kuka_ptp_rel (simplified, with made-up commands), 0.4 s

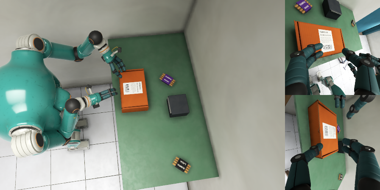R joints 24 -7 -33 144 -17 -95 20, 405 -2 973, 80 34 -50, 54 -4 84, 50, tips 0 -34 146, 12 33 147, -12 33 146. L joints 42 20 6 129 53 -104 125, 474 115 988, 47 -60 -65, -28 -79 54, 49, tips 0 34 146, 12 -33 146, -12 -33 146. Torso joints 452. Base. Camera 450 -438 2116, 10 33 -94, 99 -16 5

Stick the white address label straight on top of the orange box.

R: PTP_REL {A1 0.08, A2 -0.06, A3 -0.07, A4 -0.03, A5 -0.11, A6 -0.06, A7 -0.01}
L: PTP_REL {A1 0.50, A2 4.69, A3 0.75, A4 0.77, A5 4.70, A6 0.98, A7 2.82}
L: GRIP(50.3)
